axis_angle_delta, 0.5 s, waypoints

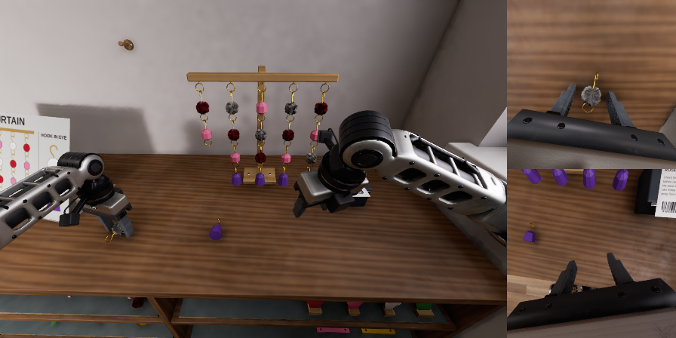R 376 -241 930, 34 0 -94, 0 -100 0, 56. L 576 215 796, 0 0 -100, 57 82 0, 56. Base. Head -18 35. Camera 124 -27 1249, 78 -25 -58, -31 -95 0

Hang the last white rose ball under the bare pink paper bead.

right position: 0.0 0.0 0.0
left position: 0.0 0.0 0.0; rotation: 0.18 -0.73 0.66 0.1; gripper: 3.4
base: 0.0 0.0 0.0
